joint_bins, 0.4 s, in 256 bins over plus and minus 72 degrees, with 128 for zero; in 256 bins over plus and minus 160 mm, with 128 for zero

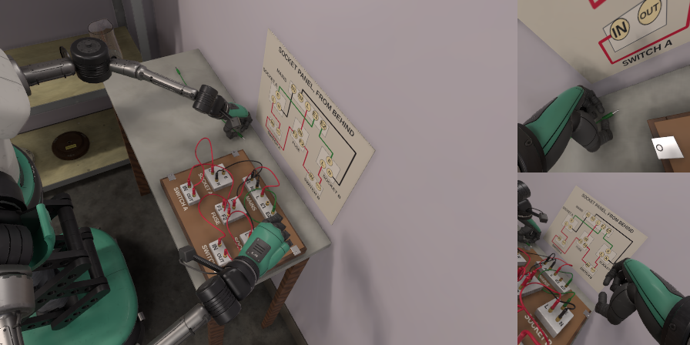R joints 145 100 -122 108 115 -31 -29, 568 -391 169, 53 24 -81, 74 34 58, 5, tips 17 32 106, 18 62 108, 6 44 75, -10 40 66, -21 39 59. L joints 99 14 -91 64 52 -69 75, 710 24 1, 3 -8 -100, -96 -26 -1, 5, tips 18 -32 107, 18 -61 108, 7 -43 74, -10 -40 66, -21 -39 59. Torso joints 153. Base. Camera 312 -644 900, 35 46 -82, 87 -48 10

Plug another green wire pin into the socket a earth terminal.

128 128 128 128 128 128 128 13 128 128 128 128 128 128 128 128 128 128 128 128 128 128 128 127 127 128 125 127 130 127 14 128 128 128 128 128 128 128 128 128 128 128 128 128 128 128 128 128 128 128
